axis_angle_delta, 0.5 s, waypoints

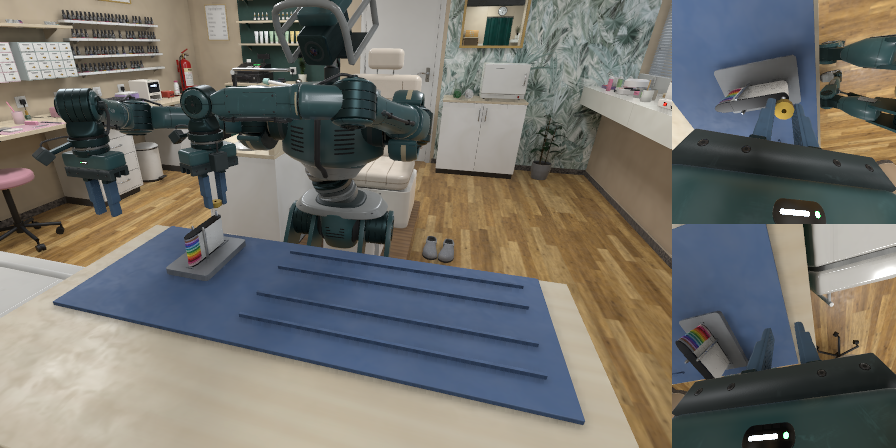R 496 -351 128, 0 1 -100, -1 -100 -1, 30. L 393 -160 129, 0 0 -100, -91 40 0, 24. Base. Camera 1073 310 442, -87 -25 -43, -27 96 0

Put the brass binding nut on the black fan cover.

right position: 0.0 0.0 0.0; rotation: -0.69 -0.70 0.20 0.1
left position: -0.1 -0.3 -0.3; rotation: -0.34 -0.06 0.94 0.9; gripper: 0.0
base: 0.0 0.0 0.0
